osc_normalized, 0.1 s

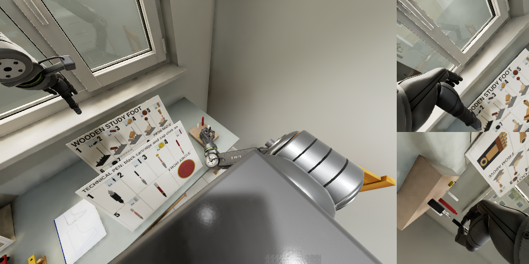R 421 -350 116, 46 -89 -1, 89 46 1, 0, tips 15 30 90, 16 46 91, 5 37 54, -9 35 48, -18 35 44. L 564 75 442, 0 0 -100, -100 0 0, 81, tips 13 10 103, 18 -89 104, 3 -90 105, -11 -90 102, -24 -88 86. Base. Head -36 55. Camera 111 -43 710, 46 -34 -82, -59 -81 0

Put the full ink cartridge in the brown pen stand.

[0.000, 0.000, 0.000, 0.000, 0.000, 0.000, 1.00, 0.000, 0.000, 0.000, 0.000, 0.000, 0.000, 0.000, 0.000, 0.000, 0.000, 0.000, 0.000, 0.000, 0.000, 0.000, 0.000, 0.000, 0.000, 0.000, 0.000, 0.000, -1.00, 0.000, 0.000, 0.000, 0.000, 0.000, 0.000, 0.000, 0.000, 0.000, 0.000, 0.000, 0.000, 0.000, 0.000, 0.000, 0.000, 0.000, 0.000, 0.000, 0.000]
